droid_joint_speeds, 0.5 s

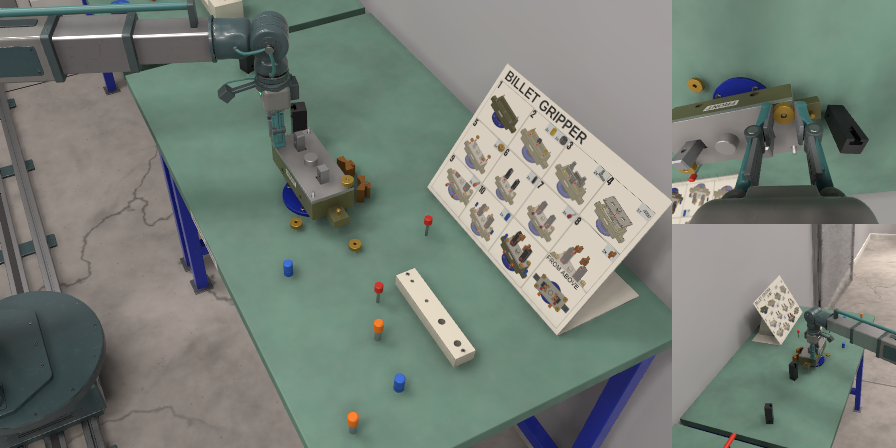R joints 24 91 114 115 0 -91 167, 679 -279 111, 0 0 -100, 19 98 0, 24. Torso joints 678. Base. Camera 273 -1321 1027, 32 61 -73, 89 -46 0

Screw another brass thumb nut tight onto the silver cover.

[0.00, 0.00, 0.000, 0.000, 0.00, 0.00, -1.62, 0.60, 0.000, 0.000, 0.000, 0.000]
